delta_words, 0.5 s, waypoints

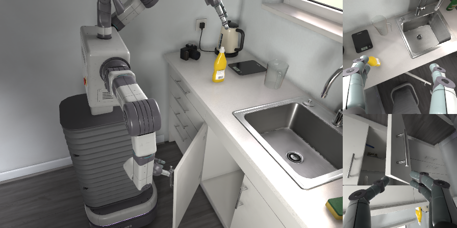R -15 980 861, 55 63 56, -72 1 70, 44, tips 0 -31 145, 12 30 147, -12 30 147. L 254 385 1241, 51 86 -2, -8 2 -100, 126, tips 0 75 145, 12 -74 147, -12 -74 147. Camera 1736, 1 60 80, 100 -1 0

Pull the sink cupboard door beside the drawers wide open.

R right 45 down 40 away 25 ccw 1 close 15t500512497i500492498m500491498 L left 2 near 4 tipaway 0
